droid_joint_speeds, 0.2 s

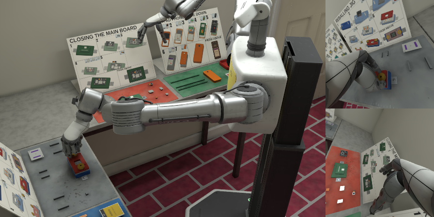R joints 10 135 -30 134 77 -19 56, 483 -475 240, 0 0 -100, 100 0 0, 104, tips 9 -10 133, 25 112 135, 7 113 135, -11 113 131. L joints 87 38 -99 91 65 -88 137, 726 168 51, 0 -2 -100, -49 -87 1, 14, tips 15 -29 134, 16 -73 135, 7 -47 73, -11 -44 65. Torso joints 666. Base. Camera 278 1295 1096, 7 -81 -58, -100 -9 1

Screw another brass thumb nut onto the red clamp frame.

[0.00, 0.02, 0.01, 0.01, 0.03, 0.01, -0.01, 0.00, 0.000, 0.000, 0.000, 0.000, 0.000, 0.000, 0.000, 0.000, 0.000, 0.000, 0.000, 0.000, -0.07, -0.47, 0.30, -0.92, 0.75, -0.75, 0.99, 0.97, 0.004, -0.056, -0.010, 0.010, 0.054, -0.010, 0.004, 0.002, -0.009, 0.000, -0.001, -0.005, -0.004, 0.000, 0.000, 0.00]
